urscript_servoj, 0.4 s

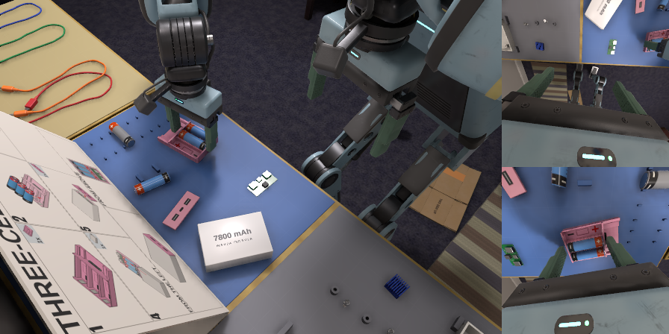R joints 134 31 -110 100 -83 75 44, 518 -137 29, 0 0 -100, 38 -92 0, 76. L joints 149 33 -88 111 117 -97 80, 417 114 241, 0 0 -100, 0 -100 0, 110. Torso joints 334. Camera 731 326 595, -37 -48 -80, -82 57 4
servoj([2.3324, 0.5403, -1.9163, 1.7514, -1.4404, 1.3014, 0.7740]) # right
rq_move(79) # right
servoj([2.5939, 0.5780, -1.5295, 1.9417, 2.0427, -1.6970, 1.4035]) # left
rq_move(0) # left
set_torso([0.334])

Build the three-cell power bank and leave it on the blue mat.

servoj([2.3542, 0.5251, -1.8872, 1.7097, -1.4036, 1.3426, 0.7106]) # right
